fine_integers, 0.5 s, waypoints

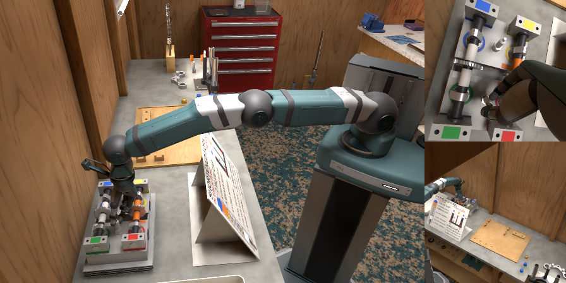R 571 -506 133, 60 12 -79, -77 -18 -61, 8, tips 17 30 124, 16 61 125, 7 45 63. Base. Camera 927 47 846, -68 -45 -58, -56 83 2
57053,-50563,13331,-20184,16115,-5600,761,1654,3024,12447,1571,6085,12506,685,4487,6292,0,0,0

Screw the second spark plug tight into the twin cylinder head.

57406,-50805,13566,-26068,2256,-2901,957,1653,2868,12444,1599,6048,12447,682,4494,6291,24,0,2
